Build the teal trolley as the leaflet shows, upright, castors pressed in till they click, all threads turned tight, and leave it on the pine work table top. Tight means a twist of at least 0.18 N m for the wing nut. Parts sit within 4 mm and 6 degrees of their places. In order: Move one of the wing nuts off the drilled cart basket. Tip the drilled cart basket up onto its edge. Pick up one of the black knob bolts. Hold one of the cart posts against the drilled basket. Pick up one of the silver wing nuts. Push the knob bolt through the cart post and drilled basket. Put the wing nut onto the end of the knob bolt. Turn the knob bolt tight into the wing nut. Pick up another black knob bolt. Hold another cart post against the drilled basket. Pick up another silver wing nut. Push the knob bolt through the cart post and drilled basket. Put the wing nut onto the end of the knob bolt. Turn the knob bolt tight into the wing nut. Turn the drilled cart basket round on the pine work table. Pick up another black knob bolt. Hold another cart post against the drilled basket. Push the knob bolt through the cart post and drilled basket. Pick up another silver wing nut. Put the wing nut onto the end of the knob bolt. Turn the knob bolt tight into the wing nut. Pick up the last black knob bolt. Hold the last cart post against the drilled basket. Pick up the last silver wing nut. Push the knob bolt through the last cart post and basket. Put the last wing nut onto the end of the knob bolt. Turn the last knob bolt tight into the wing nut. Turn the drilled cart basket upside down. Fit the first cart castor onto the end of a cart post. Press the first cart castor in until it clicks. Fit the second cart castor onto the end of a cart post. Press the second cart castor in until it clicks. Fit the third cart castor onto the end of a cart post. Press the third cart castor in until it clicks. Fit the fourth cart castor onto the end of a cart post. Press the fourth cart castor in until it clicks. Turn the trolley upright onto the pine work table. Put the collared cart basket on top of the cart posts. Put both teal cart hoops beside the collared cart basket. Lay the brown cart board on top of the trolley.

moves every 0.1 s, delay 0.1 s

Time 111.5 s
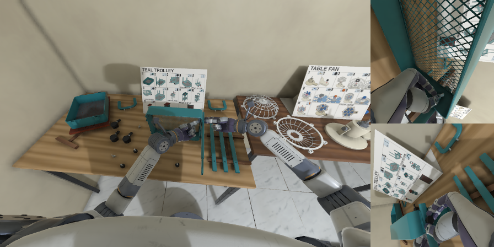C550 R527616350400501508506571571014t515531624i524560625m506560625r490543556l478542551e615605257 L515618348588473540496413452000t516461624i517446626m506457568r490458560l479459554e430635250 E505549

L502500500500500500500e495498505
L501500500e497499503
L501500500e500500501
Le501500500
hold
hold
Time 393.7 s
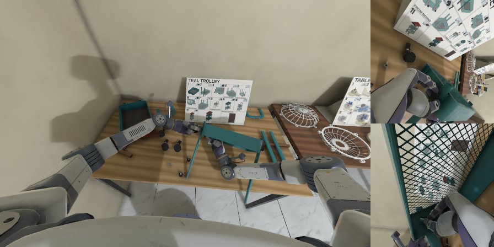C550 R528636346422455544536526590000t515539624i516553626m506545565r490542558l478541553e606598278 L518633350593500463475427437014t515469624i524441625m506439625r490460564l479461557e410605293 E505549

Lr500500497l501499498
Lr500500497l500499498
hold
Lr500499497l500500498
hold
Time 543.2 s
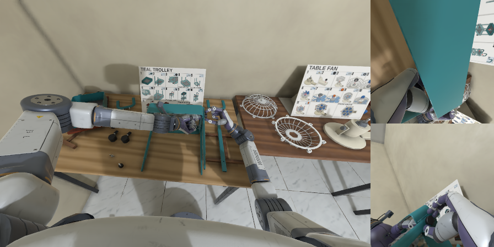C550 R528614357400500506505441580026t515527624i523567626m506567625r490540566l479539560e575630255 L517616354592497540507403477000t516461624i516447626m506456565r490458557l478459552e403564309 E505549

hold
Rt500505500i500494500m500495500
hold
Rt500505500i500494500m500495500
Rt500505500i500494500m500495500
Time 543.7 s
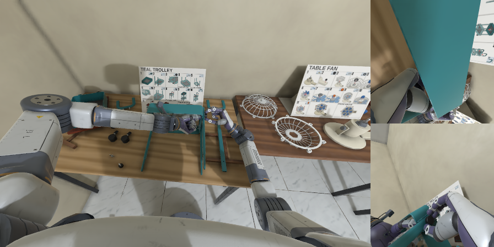C550 R528615357400500506505439579018t515530624i524563626m506564625r490540566l479539560e574630256 L517616354592497540507403477000t516461624i516447626m506456565r490458557l478459552e402564309 E505549

Rt500501499i500498499m500499499
Rt500506498i500497498m500498498r500500499l500500499
Rt501511497i499496498m500497498r500500497l500500497
Rt501513496i499495498m500495498l501500497
Rr500500497
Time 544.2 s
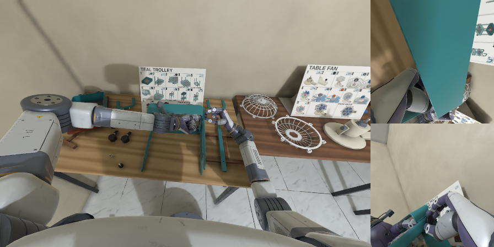C550 R528615357400500506505439579015t515531624i524560625m506562625r490540565l478539559e574630256 L517616354592497540507403477000t516461624i516447626m506456565r490458557l478459552e402564309 E505549

Rt501511497i499494498r500500497l501501498
Rl501500498
Rr500500497l500500498
R501500500498500500500l500500498
R501500500487500501500r500501497l500500498
R500500500475500502500e527497486
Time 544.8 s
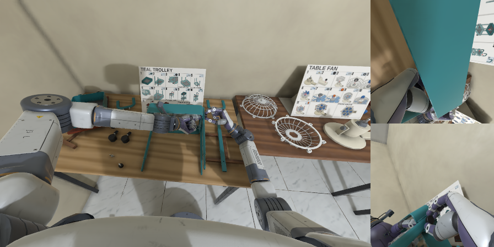C550 R528615357400500506505443582014t516532624i524560625m507562625r490540559l479540554e576630254 L517616354592497540507403477000t516461624i516447626m506456565r490458557l478459552e403564309 E505549

R500499500467500502500r500501498l500501498
R500499499463500502500
R500499500463500502500
R500500500463500502500r499501499l500501499
R500500500464500503500e556449520
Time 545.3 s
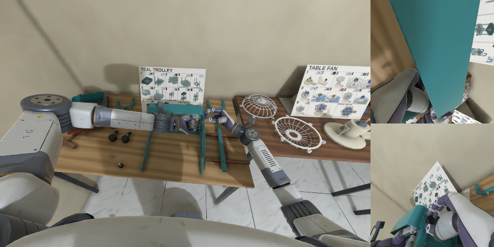C550 R528614357400500505505496600014t514532624i524560625m507562625r490541557l478541552e597622252 L517616354592497540507403477000t517461624i516448626m506456565r490458557l478459552e402564309 E505549

R500500500463500503500
R500500500462500502500t503511497i499495499r500502499
R500501500461500502500
R500500500457500502500
R500500500452500503500
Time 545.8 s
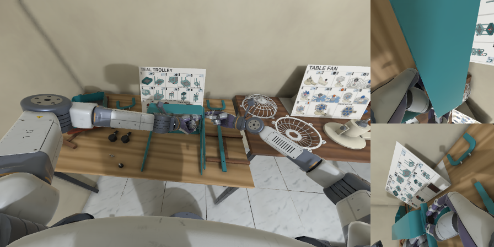C550 R528614357400500506504561579014t514532624i524560625m507562625r490543556l478542551e619596264 L517616354592497540507403477000t517461625i516448626m506456565r490458557l478459552e402564309 E505549

R500500500450500503500
R500500500450499503500
R500500500449499503500
R500500500450499503500t504511497
R500499500450499503500
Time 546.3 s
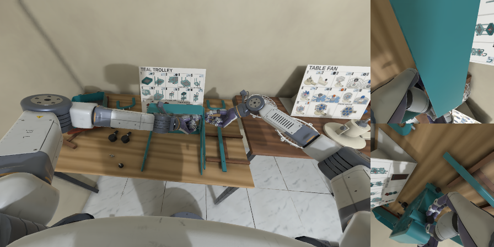C550 R528615357400500506500600499014t515532624i524560625m507562625r490543556l478542551e614586280 L517616354592497540507403477000t517462625i516448626m506456565r490458557l478459552e402564309 E505549

R500500500451499503500
R500500500457499503500
R500500500466500502500
R500499500480500501500
hold
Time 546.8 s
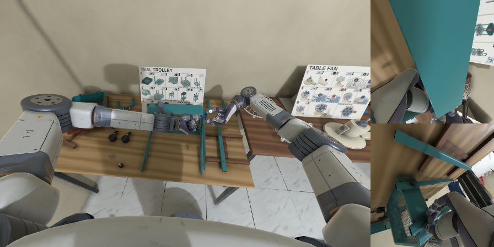C550 R528615357400500506495564423014t516532624i524560626m507562625r490543556l478542551e596584295 L517616354592497540507403477000t517462625i516448626m506456565r490458557l478459552e403564309 E505549

hold
hold
Rt501506498i499496499m500497499
Rt500501500i500499500m500499500
Rt500498500i500502500m500502500
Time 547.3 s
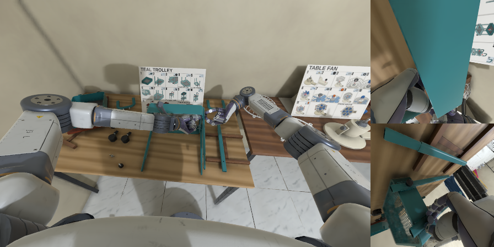C550 R528614357400500506496562422015t516531624i524561626m507562625r490543556l478542551e595584295 L517616354592497540507403477000t517462625i516448626m506456565r490458557l478459552e402564309 E505549

Rt500496500i500504500m500504500
Rt500496500i500505500m500505500
Rm500503500
R500501500t500499500i500503500r500499502l500499501
Rr500498506l501498505
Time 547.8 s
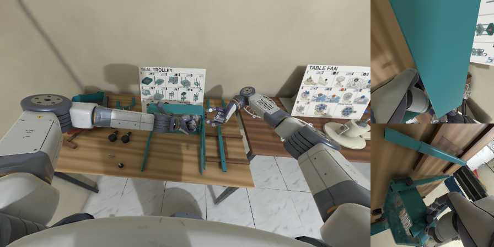C550 R528614357400500506495563422025t516527624i524566626m507567625r490543556l478541551e595584295 L517616354592497540507403477000t516461625i516448626m506456565r490458557l478459552e402564309 E505549

R500500500506500500500t499500500r500498504l500499504e506497498
R500500500518500499500r500497504l500499503
R500500499530500498500r500498504l500500502
R501501499541500497500
R501500500548500497500l501500502
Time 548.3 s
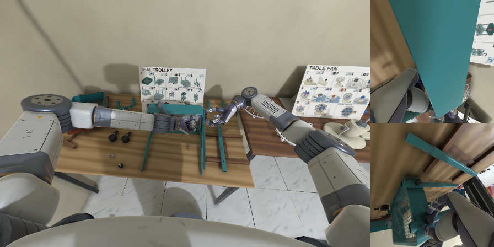C550 R528615357400500506497584447025t515526624i524567626m507567625r490539563l478540556e602584291 L517616354592497540507403477000t516461625i516448626m506456565r490458557l478459552e402564309 E505549

R501499500551500497500r500500502e532505468
R500499500551500497500l500500502
R500500499550500497500r500501501l500500502
R500500499550501497500r500501501
R501500500550501497500
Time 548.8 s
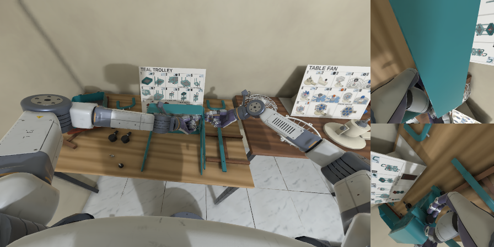C550 R528615357400500505502593538026t515527624i524567626m507567625r490540565l478540559e616588275 L517616354592497540507403477000t516461625i516448626m506456565r490458557l478459552e402564309 E505549

R501500500548500498500e503523473
R500500500543500498500e493532475
R499500500539501498500
R499501500537501498500
R499501501536500499500i499500500
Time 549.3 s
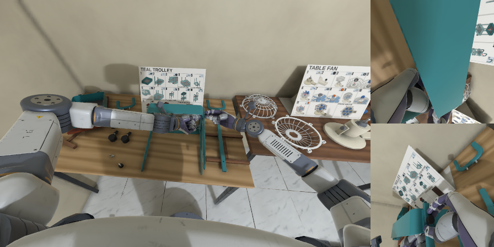C550 R528614357400501505505535594026t515527624i524567626m507567625r490540566l478540559e615603260 L516616354592497540507403477000t516461624i516448626m506456565r490458557l478459552e402564309 E505549

R499502501536500499500
R500502500537500498500
R500502499540500498500
R500501499539500499500
R499501500534501499500
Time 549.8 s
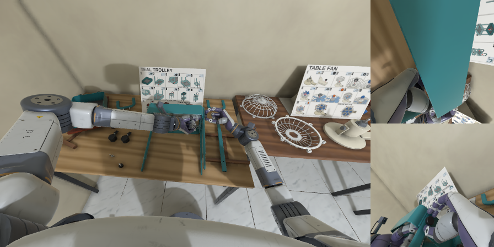C550 R528614357400500506505459591025t515527624i523567626m507567625r490540566l478540559e581629252 L517616354592497540507403477000t516461624i516448626m506456565r490458557l478459552e402564309 E505549

R499500500526501499500
R499500500513500499500
hold
hold
Rt500505500i501494500m500496500
hold
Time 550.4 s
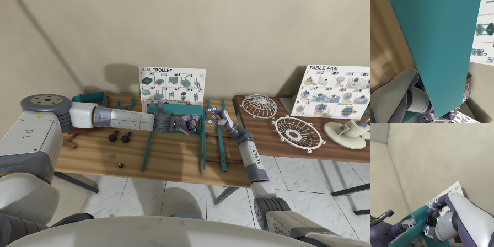C550 R528614357400500506505439579025t515527624i523567626m507567625r490540566l478540559e574630256 L517616354592497540507403477000t516461624i516448626m506456565r490458557l478459552e402564309 E505549

Rt500505500i500494500m500495500
Rt500502500i500494500m500495500
Rt500500499i500494500m499500500
Rt500503499i500498499m499499499
Rt501508498i499498499m500498499r500500499
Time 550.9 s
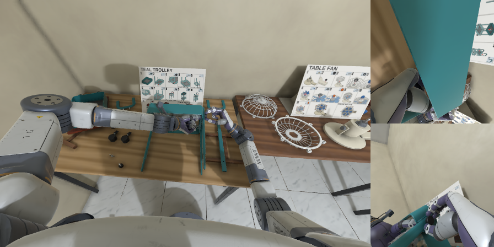C550 R528614357400500506505439579016t515529625i524559626m507562626r490540566l478540559e574630256 L517616354592497540507403477000t516461624i516448626m506456565r490458557l478459552e402564309 E505549

Rt501511497i499497498m500496498r500500497l501500497
Rt501510498m500496499
Rt501509498r500500497
Rr500500497l500500498
Rl500500498
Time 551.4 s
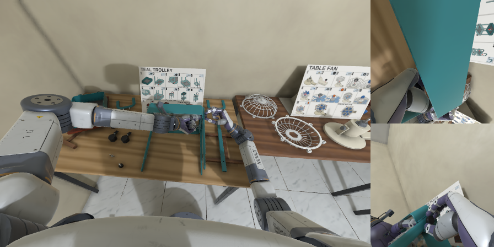C550 R528615357400500506505439579014t515531624i524559625m506562625r490540563l479540557e574630256 L517616354592497540507403477000t516461624i516448626m506456565r490458557l478459552e402564309 E505549

R500500500499500500500i499496499r500500497l500500498
R500500500489500501500r500500497l500501498
R500500500477500502500e525497487
R500499500468500502500m500495498r500501498l500501498
R500500500463500502500
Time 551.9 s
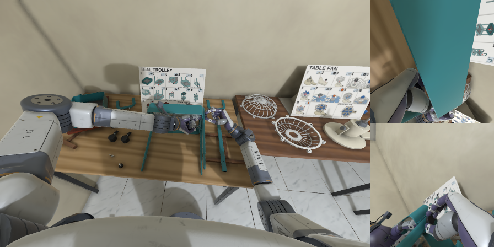C550 R528615357400500506505459591014t514532624i524559626m506562625r490540559l478541553e584629252 L517616354592497540507403477000t517461625i516448626m506456565r490458557l478459552e402564309 E505549

R500500500462500502500t503509498l500501498
R500500500462500503500r499501499
R499500500463500503500t503508498
R499501500464500502500r500501499
R500501500463500502500e537446527 Lt499491497i502508497
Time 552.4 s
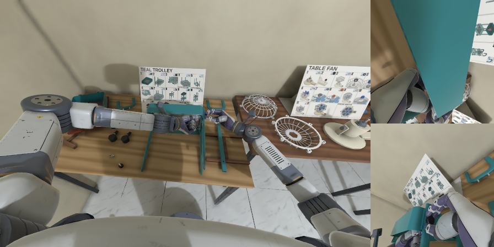C550 R528615357400500506505527596014t515531624i524559625m507562625r490541557l478542551e612608258 L516616354592497540507403477000t517462625i516448626m506456565r490458557l478459552e402564309 E505549

R500501500461500502500 Lt498492498i501507498
R500500500457500502500 Lt498492497
R500500500452500503500
R500500500450500503500
R500500500450499503500
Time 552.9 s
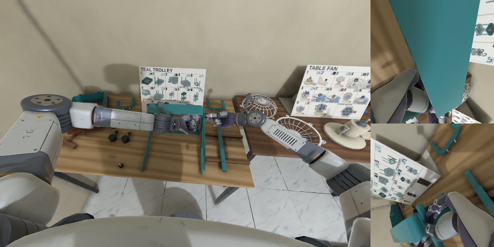C550 R528615357400500506503583555014t515531624i524559626m507562625r490542557l478542551e619591269 L517616354592497540507403477000t516462624i516448626m506456565r490458557l478459552e402564309 E505549

R500500500450499503500
R500500500449499503500
R500500500450499503500t502510497r499501499
R500499500450499503500t503511497i499495498m499494498e467491532
R500499499456499503500t503512497
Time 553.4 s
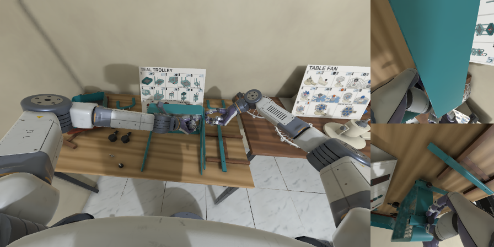C550 R528615357400500506498593464014t515531624i524559626m507562625r490542556l478542551e607585286 L517616354592497540507403477000t516462624i516448626m506456565r490458557l478459552e403564309 E505549

R500499499465500502500
R500500499480500501500t501509498m500495498
Rt501507498i499496499
R500500500499499501500
Rt501508498m500496498
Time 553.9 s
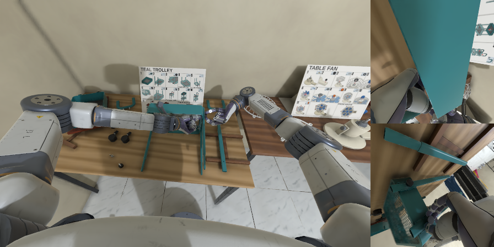C550 R528615357400500506495563422014t516532625i524559625m506562625r490543556l478542551e596583295 L517616354592497540507403477000t516462624i516448626m506456565r490458557l478459552e402564309 E505549

R501500500500500500500
Rt501507498i499497499
Rt500503499i499499499m500498499
R500500500t500499500i500501500m500501500
Rt500497500i500503500m500503500
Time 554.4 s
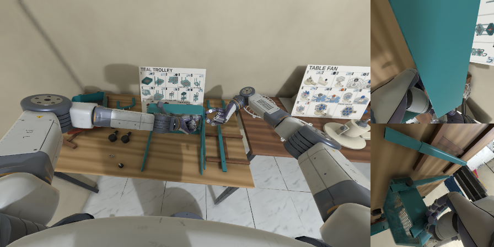C550 R528615357400500506496562422015t516531624i524560625m506562625r490543556l478542551e595583295 L517616354592497540507403477000t516462624i516448626m506456565r490458557l478459552e402564309 E505549

Rt500495500i500505500m500505500
Rt500495500i500507500m500505500r500500503l501498502
Rt500498500m500502500r500499504l501498503
Ri500503500r500498507l501498506
R500500500501500500500
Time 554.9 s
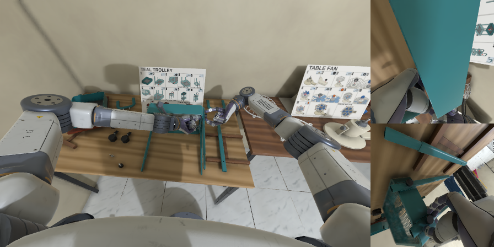C550 R528614357400500506496562422027t516526625i524567625m506568625r490542558l479540553e595583295 L517616354592497540507403477000t515461624i516448626m506456565r490458557l478459552e402564309 E505549

R500500500510500499500t499500500r500501503l500499503
R500500500522500499500r500500502l500500502
R500500499535500498500r500500502l500500502
R500500499545501497500r500499502e535501473 Lt501493498
R500500500549500497500
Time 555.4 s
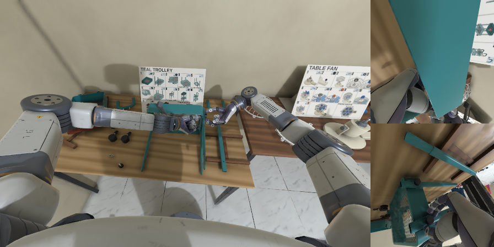C550 R528615357400500506497588452026t515526625i524568625m506567625r490541565l478539559e607584287 L516616354592497540507403477000t515461624i516448626m506456565r490458557l478459552e402564309 E505549

R501500500550500497500
R501500500550500497500
R501499500550501497500
R500500500551501497500e515515469
R500500499550500497500
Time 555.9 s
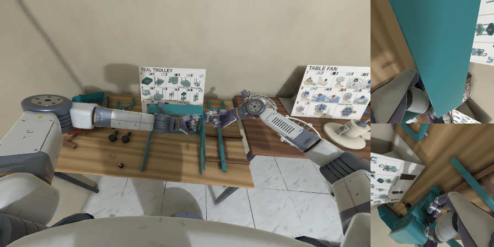C550 R528615357400500506502594535026t515526625i524568625m506567625r490540566l478539559e617589273 L517616354592497540507403477000t516461624i516448626m506456565r490458557l478459552e402564309 E505549

R500500499546500498500
R500500500541501498500
R499500501538501498500i500499500
R499501500536500498500i499499500 Lt501492498
R499501500535500499500
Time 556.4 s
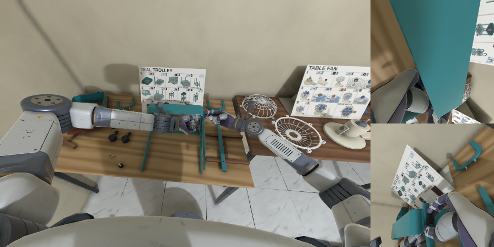C550 R528614357400501506506537593026t515526625i524568625m506567625r490540566l478539559e615604259 L516616354592497540507403477000t516461624i516448626m506456565r490458557l478459552e402564309 E505549

R499502500537500499500
R499502500538500499500
R500502500539500499500
R499501500537500499500
R499501500532500499500i501500500
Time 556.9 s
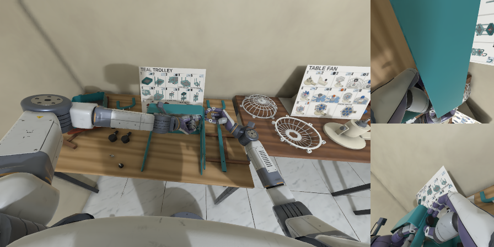C550 R528615357400501506505469595026t515526624i523567625m506567625r490540566l478539559e585628251 L517616354592497540507403477000t516461625i516448626m506456565r490458557l478459552e402564309 E505549

R499500500520500499500
R499500500509500500500
R500500500502500500500
hold
Rt500504500i500497500m500497500
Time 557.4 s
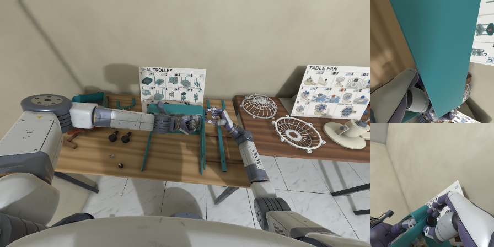C550 R528615357400500506505440580026t515526624i524567625m506567625r490540566l478539559e574630256 L517616354592497540507403477000t516461625i516448626m506456565r490458557l478459552e402564309 E505549

Rt500505500i500495500m500496500
Rt500505500m500496500
Rt500505500i500495500m500496500
Rt500505500i500495500m500496500
Rt501501500i500495500m500501500
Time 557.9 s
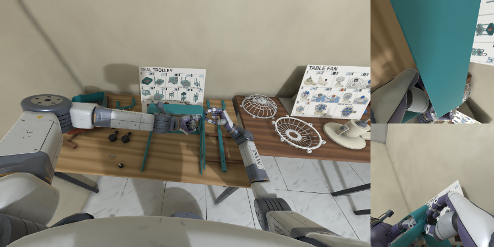C550 R528615357400500506505440580017t514530625i524562625m506563625r490540566l478539559e574630255 L516616354592497540507403477000t516461625i516448626m506456565r490458557l478459552e402564309 E505549

R500499500t501504499i499499500m500499500
Rt501509498i499498499m500497499r500500499l501500499
R500500500t501511497i499497499r500500497l501500497
Ri499496498m500496498
Rt502511497i499495498m500495498r500500497l501500497
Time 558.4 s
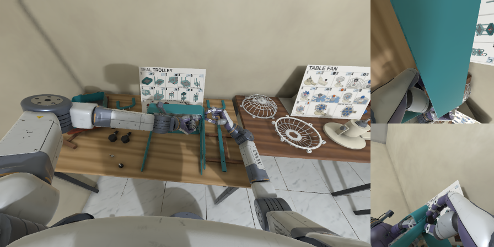C550 R528615357400500506505440580015t514532625i524561626m506562625r490540564l479539557e574630255 L516616354592497540507403477000t516461625i516448626m506456565r490458557l478459552e402564309 E505549

Rr500500497l501500498
R500500500499500500500l500501498
R500500500490500501500r500500497l500500498
R500500500478500501500e524498487
R500499500469500502500r500501497l500501498
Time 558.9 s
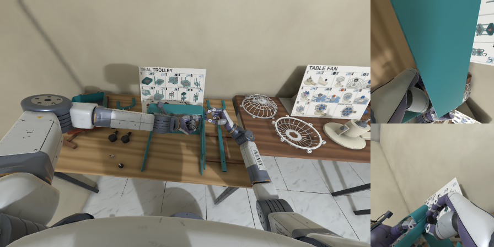C550 R528615357400500506505454589014t513532625i524560625m507562625r490540559l479539554e579630253 L517616354592497540507403477000t516461625i516448626m506456565r490458557l478459552e402564309 E505549

R500499499464500502500t504511497
R499499500462500502500t503510497
R499499500462500502500r500501499l500501499e562459511
R499500500463500503500t504510498
R499500500463501503500r500501499 Lt500491497i501508498
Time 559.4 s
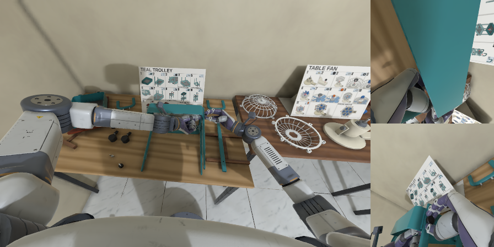C550 R528614357400500505505514599014t513532624i524560625m507562625r490542557l478541552e602619253 L516616354592497540507403477000t517461625i516448626m506456565r490458557l478459552e402564309 E505549

R499500500463500502500r500501499 Lt500492497i501506498m500500499r500499500
R500501500462500502500t503511497m499494498
R500501500458500502500e512463526
R500500500454500502500t503510497m500495498 Lm500500501
R500500501450500503500
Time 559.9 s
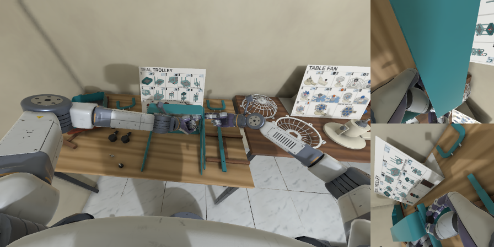C550 R528615357400500506503582556014t514532625i524560625m506562625r490543556l478541551e619591269 L517616354592497540507403477000t517462625i517449625m506456564r490457558l478459552e402564309 E505549

R500500501449500503500
R500500500449499503500t502511497i499495499
R500499500450499503500t502512496m499494498
R500500500450499503500t502514496i499494498e472489533
R500500500451500503500
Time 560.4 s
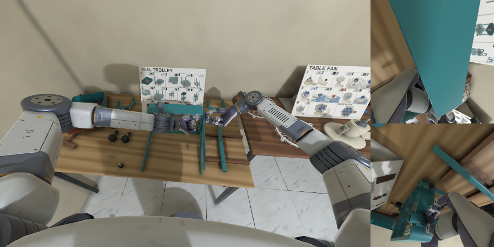C550 R528615357400500506499597475014t515532624i524560626m506562625r490543556l478541551e611586282 L517616354592497540507403477000t517463625i517449625m506456565r490457558l478459552e403564309 E505549

R500499500456500503500
R500499500465499503500
R500499500478499502500t502512497
Rt502509498i499495499m500495498
R500500499
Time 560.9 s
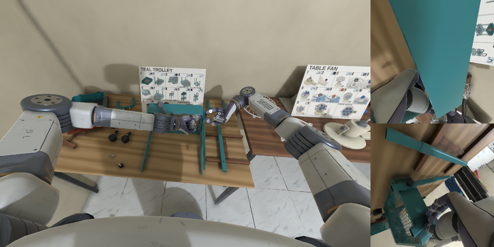C550 R528614357400500506496562422014t515532625i524560625m506562625r490543556l478541551e595584295 L517616354592497540507403477000t517463625i517449625m506456565r490457558l478459552e403564309 E505549

hold
R500500500500500500500t501509498
R500500500t500504499i499498499m500498499
Rt500499500i500501500m500501500
Rt500498500i500503500m500503500 Lt499490497r500501500
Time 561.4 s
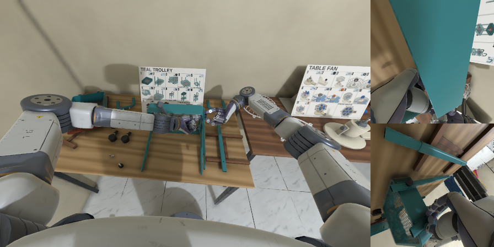C550 R528614357400500506496562422015t515531625i524560626m506562625r490543556l478541551e595584295 L517616354592497540507403477000t517462625i517449625m506456565r490457558l478459552e402564309 E505549

Rt500496500i500505500m500505500
Rt501494500i500507500m500506500r500498502l500499502
Rt501496500m500503500r500499504l500499503
Ri499502500
Rt500501500m500499500r500499506l501499505
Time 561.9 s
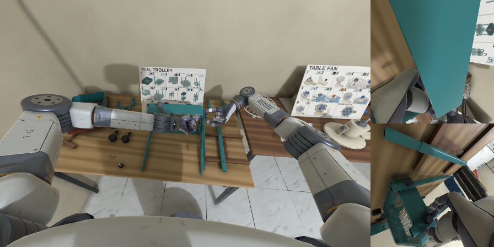C550 R528614357400500506496563422028t515525625i524568626m506568625r490541559l478540554e595584295 L517616354592497540507403477000t516462624i517449626m506456565r490458558l478459552e402564309 E505549

R500500500509500500500
R500500500521500499500r500499505l501499504
R500500500534500498500t500500499r500500502l500500502e529499480
R500500500544500497500r500500502
R500500499549500497500l500500501
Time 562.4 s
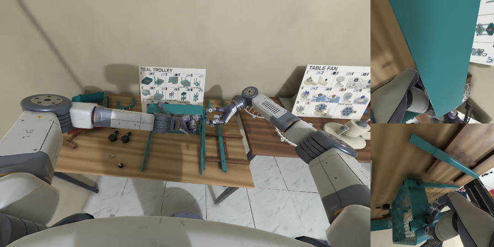C550 R528615357400500505497587451026t515526625i523568626m506567625r490540565l479539559e602584290 L517616354592497540507403477000t516462624i517448626m506456565r490458558l478459552e402564309 E505549

R501500499550501497500
R501500500550501497500
R501499500550500497500e520511469
R500500500550500497500
R500500500549501497500
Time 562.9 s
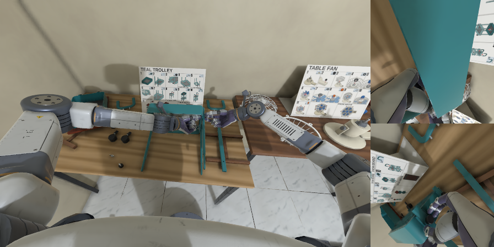C550 R528614357400500505503586551026t515526624i523568626m506567625r490540566l479539560e618590271 L517616354592497540507403477000t516462624i517448626m506456565r490458558l478459552e402564309 E505549

R500500500546501498500
R500500500542500498500
R499500500537500498500
R499501500536501499500 Lt500490497i501507498r500499500
R499501500536501499500i501499500 Lt500492497i501506498
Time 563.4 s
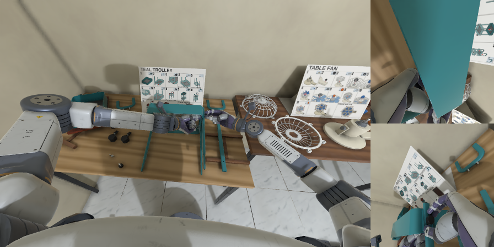C550 R528614357400501505505526596026t515526624i523567625m506567625r490540566l479539560e611610257 L516616354592497540507403477000t516462624i517448626m506456565r490458558l478459552e402564309 E505549

R499502500536500499500
R500502500537500499500
R500502500539500499500
R500502500537501498500
R499501500533501498500i499501500
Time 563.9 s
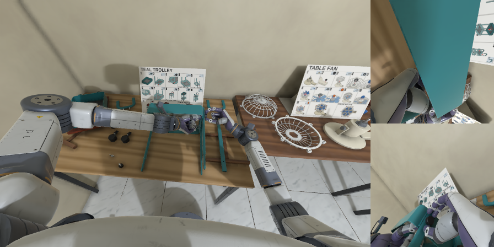C550 R528614357400500506505463593026t515526624i524567626m506567625r490540566l479539560e586628251 L517616354592497540507403477000t516462624i517449625m506456565r490457558l478459552e402564309 E505549

R499500500522500499500
hold
R500500500502500500500
hold
R500500500t500501500i500497500m500498500
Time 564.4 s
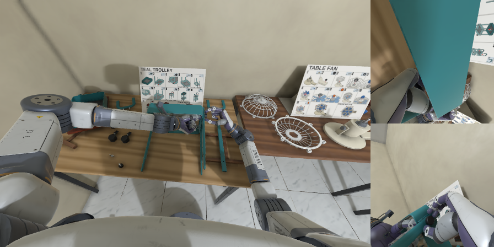C550 R528614357400500506505440580026t515526624i523568626m506567625r490540566l479539560e574630255 L517616354592497540507403477000t516462624i517449625m506456565r490457558l478459552e402564309 E505549

Rt500504500i500495500m500495500
Ri500494500
Rt500504500i500494500m500495500
Rt500503500i500494500m500495500
Rt500499500i500494500m500499500
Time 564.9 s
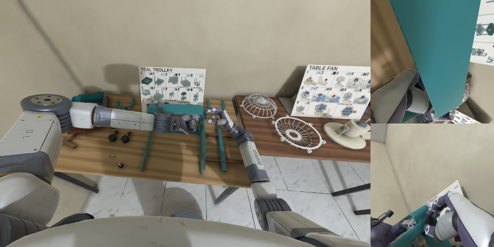C550 R528614357400500506505440580017t515529624i523560626m506561626r490540566l479539560e574630255 L517616354592497540507403477000t516462624i517449625m506456565r490457558l478459552e402564309 E505549

Rt500502499i500498499m500499499
Rt500508498i500498498m500497498r500500498l500500499
Rt501511497i499498498m500496498r500500497l501500497
Rt501508498m500497499
Ri499497499m500496499r500500497l501500497
